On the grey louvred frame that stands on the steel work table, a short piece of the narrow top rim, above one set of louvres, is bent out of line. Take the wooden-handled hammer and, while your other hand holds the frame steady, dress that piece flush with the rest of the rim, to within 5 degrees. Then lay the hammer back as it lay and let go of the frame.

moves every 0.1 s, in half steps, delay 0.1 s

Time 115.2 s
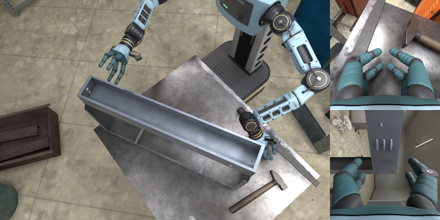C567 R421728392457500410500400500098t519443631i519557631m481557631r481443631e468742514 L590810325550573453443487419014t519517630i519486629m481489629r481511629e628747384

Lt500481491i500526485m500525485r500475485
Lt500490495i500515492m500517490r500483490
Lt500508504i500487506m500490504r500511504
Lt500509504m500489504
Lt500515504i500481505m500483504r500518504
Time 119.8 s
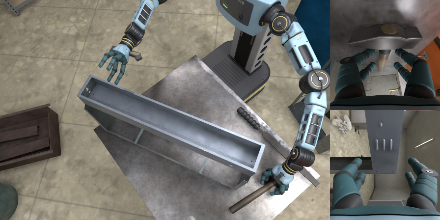C567 R421728392457500410500400500098t519443631i519557631m481557631r481443631e468742514 L586811289461583460559490420040t519528631i519472631m481472631r481528631e628749384

Lt500494500i500506500m500506500r500495500
Lt500492497i500512496m500513496r500487495
Lt500483492i500526488m500525488r500475488
Lt500476488i500535480m500533481r500467480
L502496506500496500500t500479489i500533481m500524485r500476485
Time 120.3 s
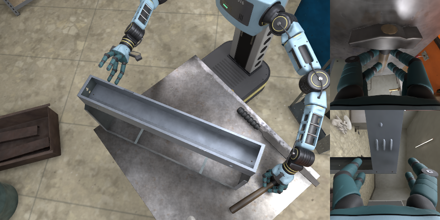C567 R421728392457500410500400500098t519443631i519557631m481557631r481443631e468742514 L586811289461583460559490420019t519517631i519482631m481490628r481509628e628749384

L503496509500492500500t500478489i500534482m500520488r500480488
L507494519500484500500t500479490i500533483m500519489r500481489
L511494526500476500500
L513494531500472500500i500532483r500482489
L514494533500470500500t500480491m500518490
